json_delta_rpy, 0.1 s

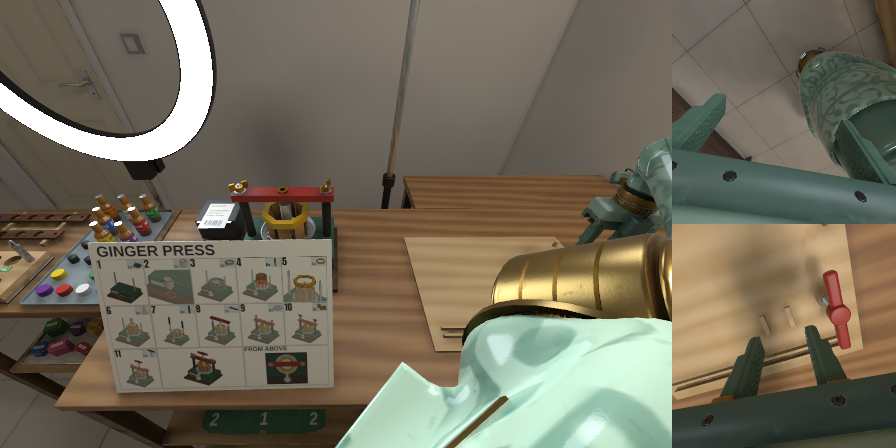R 5 -751 984, 1 1 -100, -78 -62 -1, 42. L 154 336 782, -1 0 -100, 0 -100 0, 110. Base. Head -45 41. Camera 111 -60 1423, 53 -53 -66, -71 -71 0

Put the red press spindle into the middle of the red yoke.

{"right": {"position": {"x": -14.2, "y": -9.7, "z": -3.8}, "rotation": {"roll": 0.0, "pitch": 0.2, "yaw": 1.8}}}
